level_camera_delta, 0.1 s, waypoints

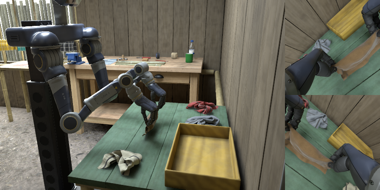R 19 486 1095, -5 100 6, 99 5 -12, 0, tips 16 37 125, 21 51 126, 4 48 126, -13 47 121, -28 49 109. L 71 486 1279, -7 100 -3, -92 -5 39, 0, tips 16 -39 125, 22 -52 126, 4 -49 126, -13 -47 122, -28 -49 109. Base. Camera 580, -1 30 95, 100 2 0

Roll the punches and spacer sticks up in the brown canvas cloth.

R494516501500500499500t503531486i498482492m501492496r500500500l500500500 L495516501500500500501t502468485i497521491m500507496r500500500l500500500 B500500500
